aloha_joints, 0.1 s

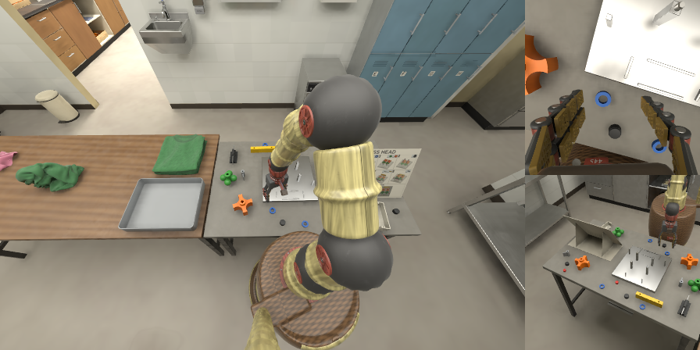R joints 8 0 37 120 -1 23 -7, 400 -49 928, 0 0 -100, 0 -100 0, 79. Torso joints 261. Base. Camera 40 165 1740, 51 -20 -84, -37 -93 0
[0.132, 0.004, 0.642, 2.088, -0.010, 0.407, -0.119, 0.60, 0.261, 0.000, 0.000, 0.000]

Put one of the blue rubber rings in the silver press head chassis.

[0.095, 0.044, 0.719, 2.104, 0.015, 0.272, -0.104, 0.41, 0.261, 0.000, 0.000, 0.000]
